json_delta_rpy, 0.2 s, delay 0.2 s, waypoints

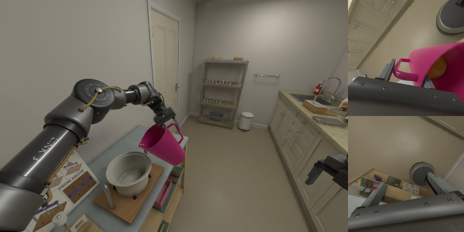R 432 -380 387, 0 0 -100, -92 -39 0, 110. L 719 131 367, 2 -52 -86, -39 79 -48, 56. Base. Head 11 27. Camera 142 18 756, 87 17 -45, 19 -98 0

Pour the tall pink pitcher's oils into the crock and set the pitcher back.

{"right": {"position": {"x": -0.6, "y": 0.2, "z": 0.1}, "rotation": {"roll": 0.0, "pitch": -0.1, "yaw": 0.0}}, "left": {"position": {"x": -1.7, "y": -0.5, "z": 4.8}, "rotation": {"roll": 0.2, "pitch": 0.3, "yaw": 0.3}, "grip": 0.42}}
